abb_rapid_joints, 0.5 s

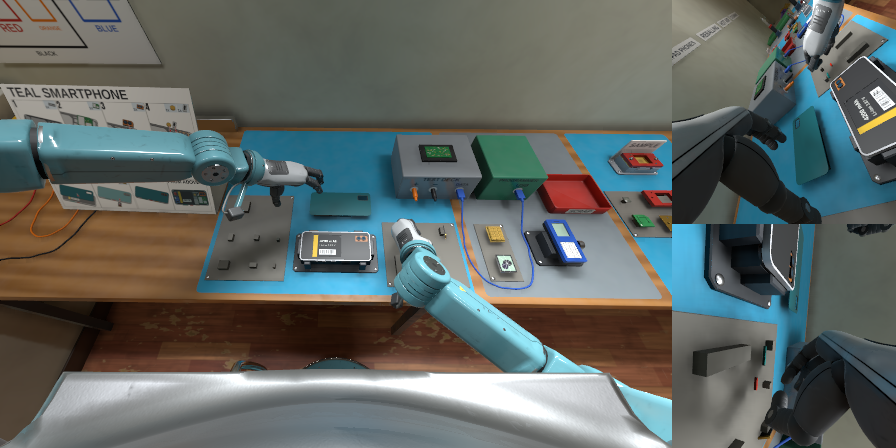R joints 11 25 -47 115 -33 -74 12, 444 -199 34, 36 -61 -70, 88 47 4, 4, tips 18 33 106, 18 61 108, 7 44 74. L joints 92 39 -114 98 74 -17 -7, 520 90 102, 23 -7 -97, -32 94 -14, 88, tips 15 5 125, 21 -98 126, 4 -98 125. Torso joints 306. Base. Head 0 58. Camera 138 0 586, 53 0 -85, 0 -100 0
T_ROB_R: MoveAbsJ [11.3,25.4,-46.5,114.8,-32.5,-74.4,12.1], vmax, fine, tool0;
T_ROB_R: g_MoveTo 4.3;
T_ROB_R: Set_thumb [17.6,33.0,106.4];
T_ROB_R: Set_index [18.4,60.8,108.0];
T_ROB_R: Set_middle [6.7,43.8,73.9];
T_ROB_L: MoveAbsJ [91.7,39.1,-114.2,97.7,74.1,-17.0,-6.5], vmax, fine, tool0;
T_ROB_L: g_MoveTo 87.9;
T_ROB_L: Set_thumb [15.2,4.7,124.7];
T_ROB_L: Set_index [21.3,-98.1,125.7];
T_ROB_L: Set_middle [4.2,-98.3,125.2];
Set_torso [305.5];
Set_base [0.0,0.0,0.0];
Set_head [0.1,58.0];

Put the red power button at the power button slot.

T_ROB_R: MoveAbsJ [13.0,40.6,-46.4,120.5,-11.5,-56.3,4.8], vmax, fine, tool0;
T_ROB_R: g_MoveTo 4.8;
T_ROB_R: Set_thumb [17.6,33.1,106.4];
T_ROB_R: Set_index [18.6,61.0,108.0];
T_ROB_R: Set_middle [6.7,43.9,73.2];
T_ROB_L: g_MoveTo 87.4;
T_ROB_L: Set_thumb [15.3,4.6,124.7];
T_ROB_L: Set_index [21.3,-98.4,125.7];
T_ROB_L: Set_middle [4.2,-98.1,125.4];
Set_base [0.1,0.1,0.0];
Set_head [0.1,57.9];
